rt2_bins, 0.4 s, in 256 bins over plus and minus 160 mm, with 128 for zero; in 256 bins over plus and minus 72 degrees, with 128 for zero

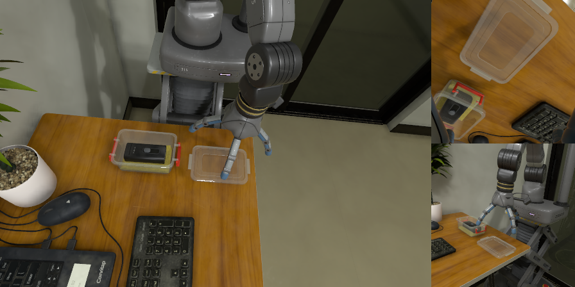R 371 99 112, -1 -12 -99, 99 -17 1, 126, tips 0 -90 112, 90 0 112, 0 90 112, -90 0 112. Camera 688 14 582, -55 9 -83, -2 99 12

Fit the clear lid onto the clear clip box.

0 130 125 110 138 128 72 0 128 128 128 128 128 128 128 128 128 128 128 128
